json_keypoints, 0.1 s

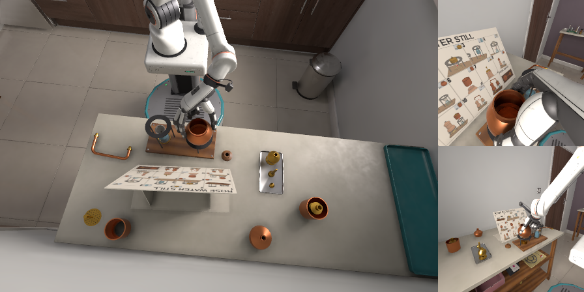R 510 173 146, 47 14 -87, 28 -96 -1, 106, tips 21 4 177, 33 131 178, 9 132 178, -14 61 79, -31 60 72. Base. Camera 890 232 940, -36 3 -93, -3 100 5
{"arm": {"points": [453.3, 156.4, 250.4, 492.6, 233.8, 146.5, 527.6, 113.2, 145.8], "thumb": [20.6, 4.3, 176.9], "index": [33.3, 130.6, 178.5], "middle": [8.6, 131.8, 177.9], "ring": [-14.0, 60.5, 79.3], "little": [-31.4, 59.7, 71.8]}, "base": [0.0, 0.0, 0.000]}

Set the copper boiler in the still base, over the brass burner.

{"arm": {"points": [452.8, 155.3, 246.4, 494.4, 225.7, 142.5, 526.2, 119.5, 142.4], "thumb": [23.6, 24.3, 177.8], "index": [32.7, 122.2, 179.2], "middle": [8.8, 121.1, 177.1], "ring": [-15.0, 61.5, 79.3], "little": [-30.9, 59.6, 71.9]}}
